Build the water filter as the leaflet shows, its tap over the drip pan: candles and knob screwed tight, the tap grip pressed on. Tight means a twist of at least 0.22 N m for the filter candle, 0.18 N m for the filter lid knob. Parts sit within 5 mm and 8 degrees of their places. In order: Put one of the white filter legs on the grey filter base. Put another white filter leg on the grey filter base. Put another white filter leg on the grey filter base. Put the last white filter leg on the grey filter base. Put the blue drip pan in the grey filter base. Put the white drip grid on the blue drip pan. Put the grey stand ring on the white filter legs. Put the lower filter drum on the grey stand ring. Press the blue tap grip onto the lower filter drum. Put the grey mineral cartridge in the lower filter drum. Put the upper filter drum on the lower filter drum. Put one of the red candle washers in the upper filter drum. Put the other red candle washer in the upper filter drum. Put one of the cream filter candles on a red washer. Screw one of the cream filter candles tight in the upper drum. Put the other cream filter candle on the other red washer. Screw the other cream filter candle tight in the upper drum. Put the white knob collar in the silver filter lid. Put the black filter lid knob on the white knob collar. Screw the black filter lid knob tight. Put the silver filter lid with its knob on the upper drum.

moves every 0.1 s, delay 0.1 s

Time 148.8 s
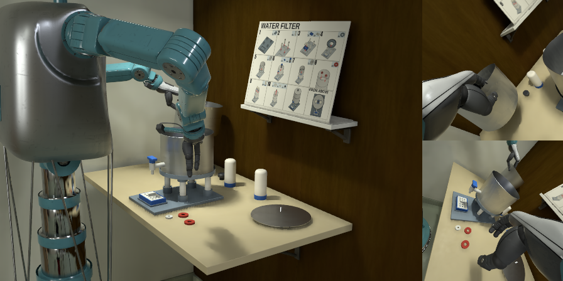C513 R484608607500600500512500599056t515511624i524582625m506582625e484519523 L466587735519598505407520468000t524441612i521426627m503442627e362550733

L498468458501502499500e510500500
L493473456
L488478454501502498500
L485482453
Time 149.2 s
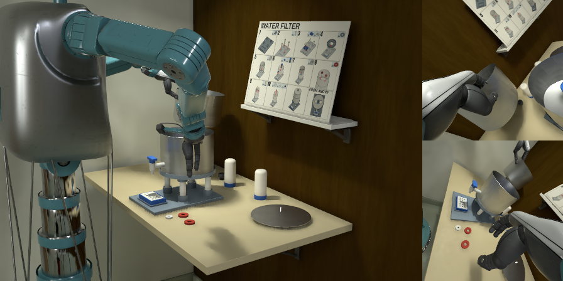C513 R484608607500600500512500599056t515511624i524582625m506582625e484520523 L465574718519598505406519471000t524441612i521426627m503442627e367549733

L484487451501502499500
L485491450
L487495449501502499500
L489498448501502499500
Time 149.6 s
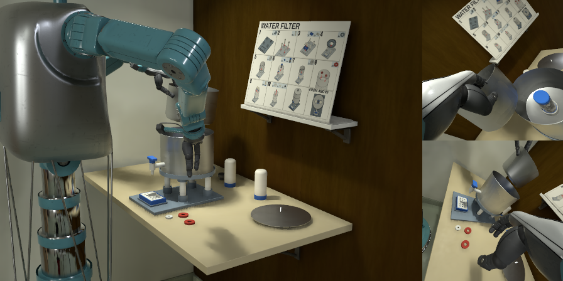C513 R484608607500600500512500599056t515511624i524582625m506582625e484520523 L459568698519598505406520473000t524441612i521426627m503442627e372553730

L492501449501502499500
L495503451501502499500e527513476
L497504457501502499500e524511477
L499504465e519510479
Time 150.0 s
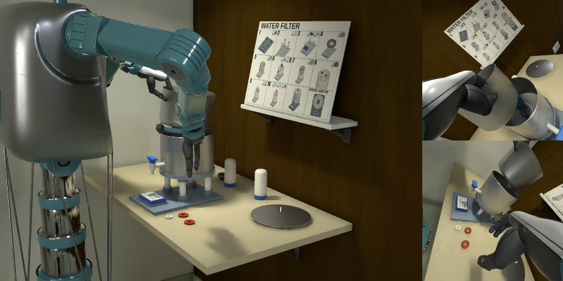C513 R484608607500600500512500599056t515511624i524582625m506582625e484519523 L456569676519598504405520475000t524441612i521426627m503442627e384560720

L499504475501501498500e513508484
L500503483502501498500e508505490
L500501492e504502495
Le501500499
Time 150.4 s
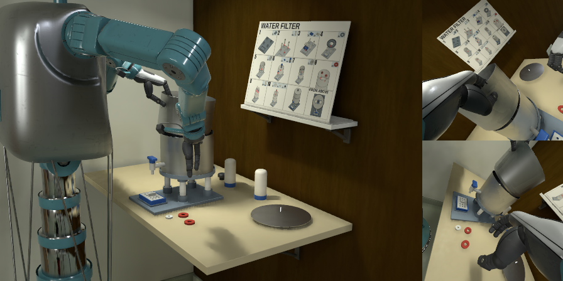C513 R484608607500600500512500599056t515511624i524582625m506582625e484520523 L456571664520598504405520477000t524441612i521426627m503442627e390563713

hold
L500498500501500498500
hold
hold
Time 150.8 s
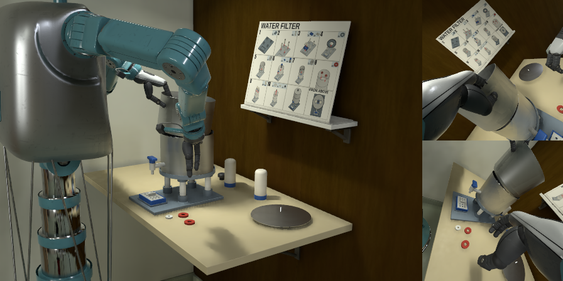C513 R484608607500600500512500599056t515511624i524582625m506582625e484519523 L456571664520598505405520477000t524441612i521426627m503442627e390563712

hold
L500496501500499496500
L500494503499499494500
L500493503498499493500
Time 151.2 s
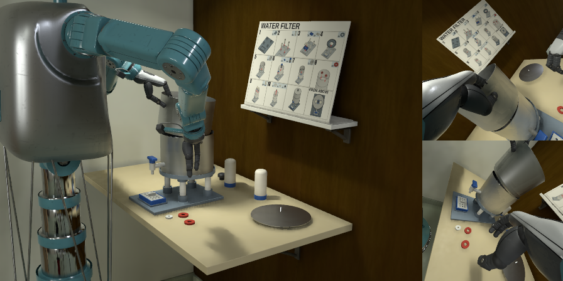C513 R484608607500600500512500599056t515511624i524582625m506582625e484519523 L456571664521598504405521476000t524441612i521426627m503442627e390563712

L501495503499499494500
L501500502500499496500
L501504500
L501505501
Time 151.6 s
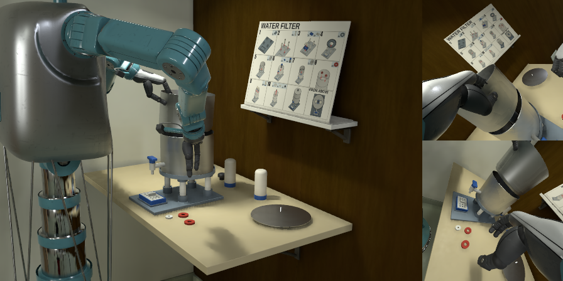C513 R484608607500600500512500599056t515511624i524582625m506582625e484519523 L456570665527596501407526474000t524441612i521426627m503442627e387564714

L502504502502500498500
L500507500503500496500
L497510498504500494500
L495511497504500494500
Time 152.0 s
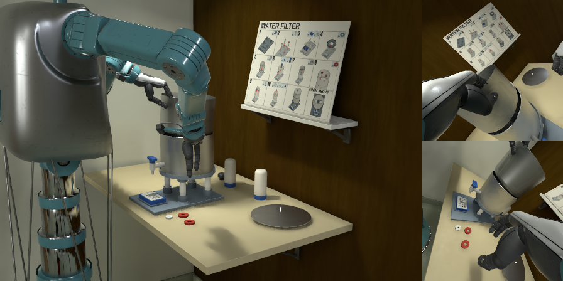C513 R484608607500600500512500599056t515511624i524582625m506582625e484519523 L457573665528596502407528474000t524441612i521426627m503442627e384565714

L496509498
L498505499502500497500
hold
hold
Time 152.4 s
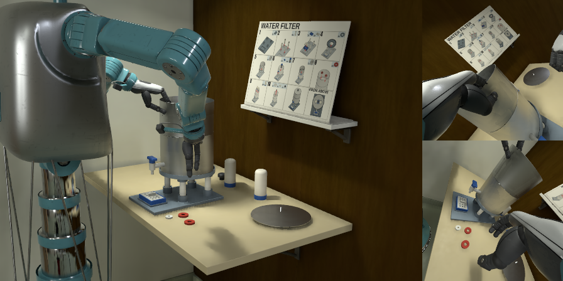C513 R484608607500600500512500599056t515511624i524582625m506582625e484519523 L456577665533594505409533475000t524441612i521426627m503442627e380567714

hold
hold
R501497511500502500500 L500500500500500501500t500489492i500504500m501507497
R502495523500505500500 Lt500501500i500499500m500501500
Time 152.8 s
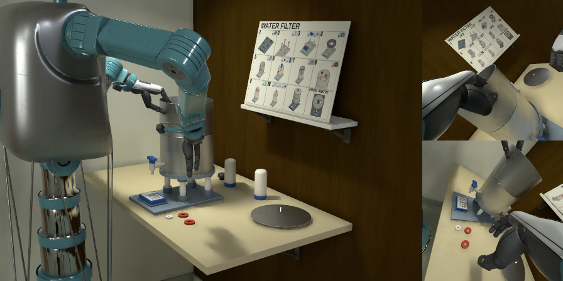C513 R484608607500600500512500599056t515511624i524582625m506582625e484519523 L456577664532594505409533475000t524441612i521426627m503442627e380567714

R503493532500507501500 Lm500499500
R504491536500507500500 Lt500502500i500498500m500498500
R504491536500507500500 Li500497500m499498500
R503492532500506500500 Lt499504501m499497499
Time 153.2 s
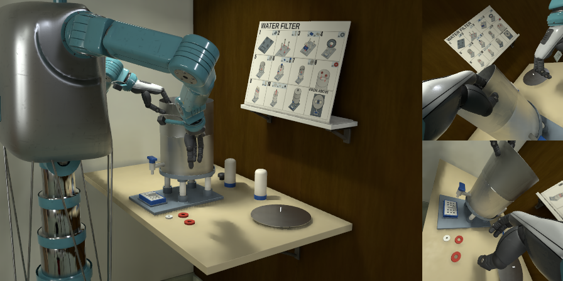C513 R486605621500600500522500598056t515511624i524582625m506582625e489523532 L456577664532595505409532475000t525444613i521425627m503440627e381567714

R503494525500505500500 Lt494523509i501495499m501489499
R502495518500504499500 Lt492536511i502491499m502485499
R501498510 L500500500t493532509i502492499m503485499
L500498500t495520504i501497499
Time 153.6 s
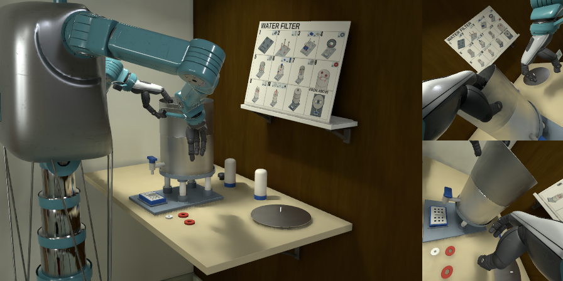C513 R487602631500600500529500596056t515511624i524582625m506582625e493525542 L456577665532595505409532475031t519469622i523418626m504428626e381567714

L502487501t497509501i501502499m502496499
L504476501i501504500e517492500
L505469501t499502500i501504500m501500500e523489500
L505465501i500504500e526488498
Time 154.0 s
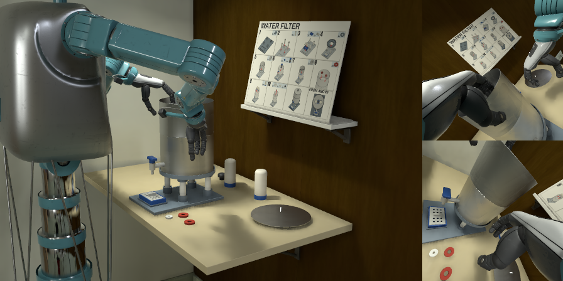C513 R487603631500600500529500596056t515511624i524582625m506582625e493525542 L457571665532595505409532475047t515482624i524419625m506422625e384565714

L505462501500499501500t500501500i500504500e529486495
R500499500 L504461504500499502500i500502500e530483495
L501467516499498504500e519483503
L499476531499497506500
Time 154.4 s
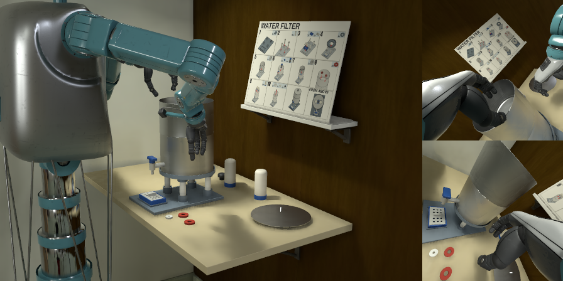C513 R487602631500600500529500596056t515511624i524582625m506582625e493525542 L459555666530595505408530474046t515483624i524423625m506422626e396559712

L497486543499497507500
L496494549499497507500e477485530
L496497551498497507500e471481534
L496497551498497506500e471482530
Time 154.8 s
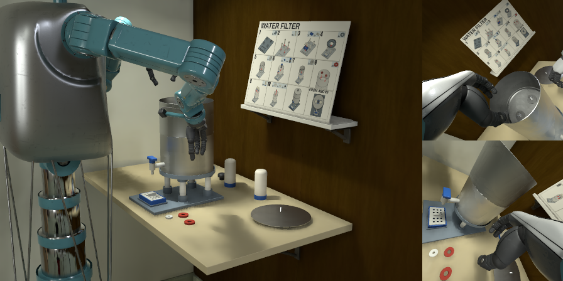C513 R487602631500600500529500596056t515511624i524582625m506582625e493525542 L457550685520598504407520470046t515483624i524423625m506422626e392553721

Re501498501 L496497551498497506500e473487522
R500500500 L497497550499497507500e476488518
L497498550499497507500
L496498550499497506500
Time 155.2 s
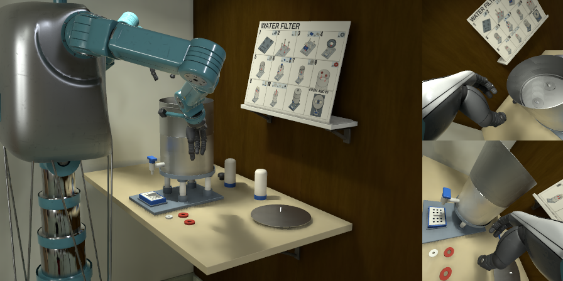C513 R487602632500600500529500596056t515511624i524582625m506582625e493525542 L455548706510599502407510466046t515483624i524423625m506422626e381547731

L496498546499497505500
L497498540499498505500
L498499531499498504500
L498499523499498503500
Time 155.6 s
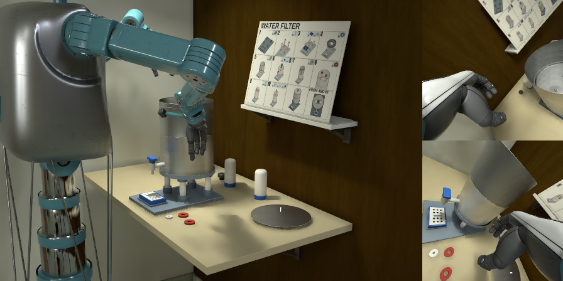C513 R487602631500600500529500596056t515511624i524582625m506582625e493525543 L453548725502600500407502462046t515483624i524423625m506422626e374542736

L499499513
hold
L500500500501500500500
hold
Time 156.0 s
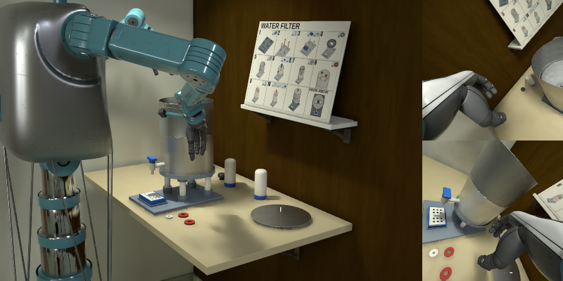C513 R487602631500600500529500596056t515511624i524582625m506582625e493525543 L453547730500600499408500461046t515483624i524423625m506422626e373540737

hold
Rt500497501i499503501m500495499
Rt500490501i497511501m499482490
Rt500483500i495515500m499464468
Rt500481499i494519498m500468460
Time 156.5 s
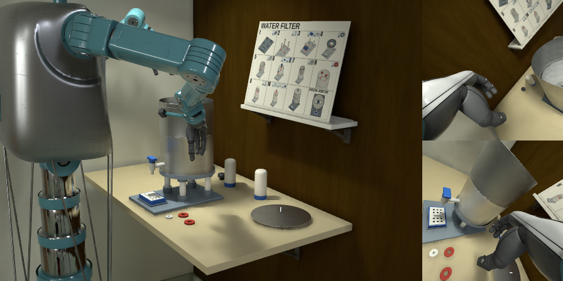C513 R487602631500600500529500596058t515508625i523587626m506576623e493525543 L452547730500600500408500461046t515483624i524423625m506422626e373540737

Rt500485498i494513498m501482462
Rm501495479
hold
Rm500500497
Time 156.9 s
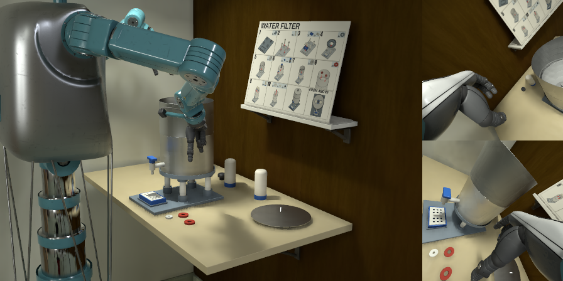C513 R487602631500600500529500596071t515488623i516605624m506544578e493525543 L452547730500600500408500461046t515483624i524423625m506422626e373540737

B499500500
Rm500500499 B490499500
B477498500
B466498500
